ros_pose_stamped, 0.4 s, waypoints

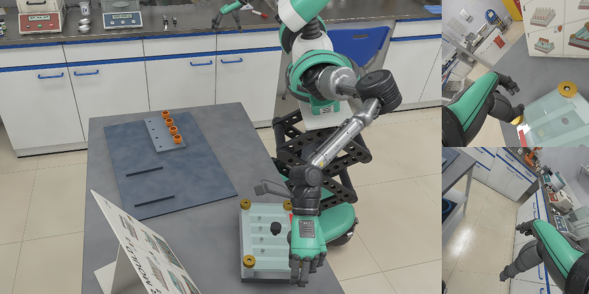R 391 -308 206, 0 0 -100, 100 0 0, 96, tips 15 -12 123, 21 106 124, 4 106 125, -13 107 122, -28 104 102. L 218 836 77, 0 9 -100, 2 -100 -9, 31, tips 18 -29 123, 23 -75 126, 7 -74 125, -10 -40 66, -21 -39 60. Base. Camera 397 1368 844, 0 -79 -61, -100 -2 3
right_pose: {position: {x: 0.3905, y: -0.3081, z: 0.2063}, orientation: {x: 0.707, y: 0.707, z: -0.001, w: 0.000}}
right_gripper: {position: 0.0960}
right_thumb: {thumb_x: 0.0150, thumb_y: -0.0120, thumb_z: 0.1231}
right_index: {index_x: 0.0211, index_y: 0.1056, index_z: 0.1242}
right_middle: {middle_x: 0.0040, middle_y: 0.1063, middle_z: 0.1253}
right_ring: {ring_x: -0.0125, ring_y: 0.1067, ring_z: 0.1216}
right_little: {little_x: -0.0281, little_y: 0.1044, little_z: 0.1022}
left_pose: {position: {x: 0.2180, y: 0.8365, z: 0.0772}, orientation: {x: -0.999, y: -0.009, z: -0.001, w: 0.045}}
left_gripper: {position: 0.0307}
left_thumb: {thumb_x: 0.0180, thumb_y: -0.0288, thumb_z: 0.1232}
left_index: {index_x: 0.0234, index_y: -0.0746, index_z: 0.1258}
left_middle: {middle_x: 0.0067, middle_y: -0.0744, middle_z: 0.1253}
left_ring: {ring_x: -0.0096, ring_y: -0.0404, ring_z: 0.0660}
left_little: {little_x: -0.0211, little_y: -0.0388, little_z: 0.0596}
base: {forward: 0.0000, left: 0.0000, turn_left: 0.000}

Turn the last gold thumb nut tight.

right_pose: {position: {x: 0.3898, y: -0.3084, z: 0.2066}, orientation: {x: 0.707, y: 0.707, z: 0.000, w: 0.000}}
left_pose: {position: {x: 0.1931, y: 0.8230, z: 0.0758}, orientation: {x: -0.999, y: -0.010, z: 0.000, w: 0.044}}
left_gripper: {position: 0.0428}
left_thumb: {thumb_x: 0.0157, thumb_y: -0.0160, thumb_z: 0.1246}
left_index: {index_x: 0.0233, index_y: -0.0746, index_z: 0.1259}
left_middle: {middle_x: 0.0067, middle_y: -0.0743, middle_z: 0.1253}
left_little: {little_x: -0.0209, little_y: -0.0389, little_z: 0.0596}
base: {forward: 0.0001, left: -0.0001, turn_left: 0.000}
